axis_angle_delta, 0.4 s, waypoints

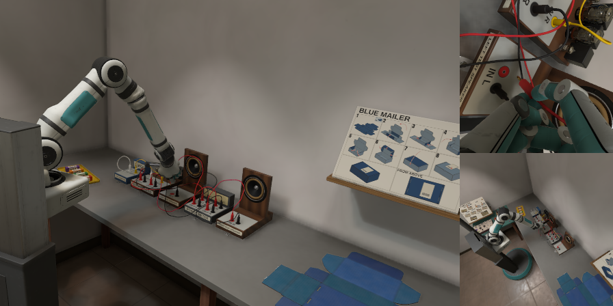R 648 -185 138, 66 18 -73, 65 -62 44, 22, tips 0 24 109, 6 -4 143, -16 -18 82, -7 6 143, -16 -5 147. Base. Camera -779 -924 787, 91 29 -30, 33 -94 9

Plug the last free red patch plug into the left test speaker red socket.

position: 0.4 0.1 -2.8; rotation: -0.84 0.07 0.54 10.4; gripper: 2.0; thumb: 0.0 0.5 -0.9; index: -1.0 0.7 -0.8; middle: 0.3 0.2 1.1; ring: 1.0 -0.8 -0.9; little: 0.1 0.0 0.0
base: 0.0 0.0 0.0
